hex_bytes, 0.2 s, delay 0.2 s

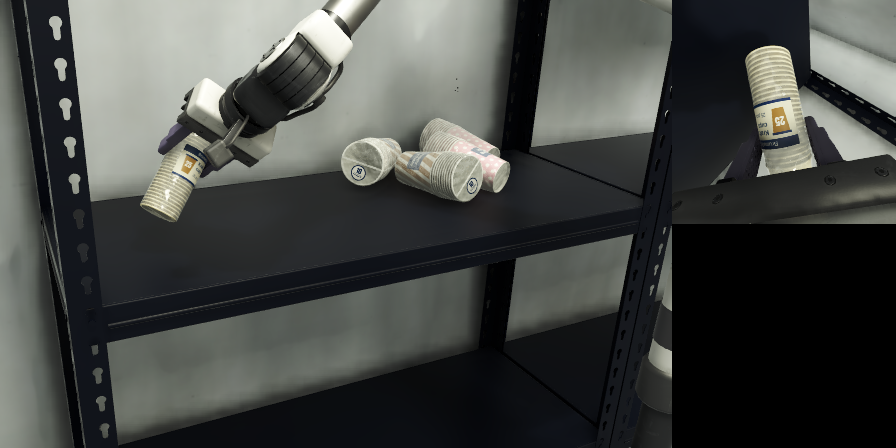R -191 262 887, -66 58 47, -74 -60 -30, 50. Camera 985, 1 37 93, 100 -2 0

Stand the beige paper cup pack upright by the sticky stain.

8038358597A57644A2922
